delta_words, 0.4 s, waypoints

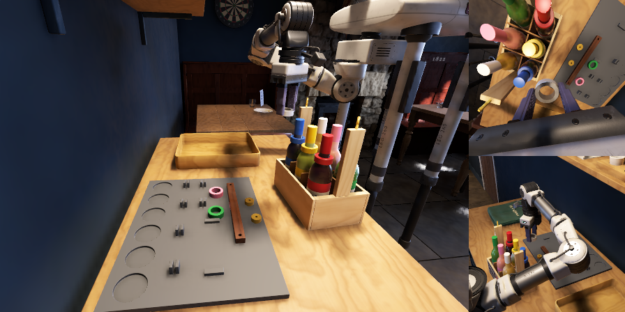R 147 143 660, -1 100 0, -68 0 -73, 44. Base. Camera 427, 1 40 92, 100 -2 0

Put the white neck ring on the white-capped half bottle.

R right 90 up 10 away 30 cw 9 close 8 B500500500
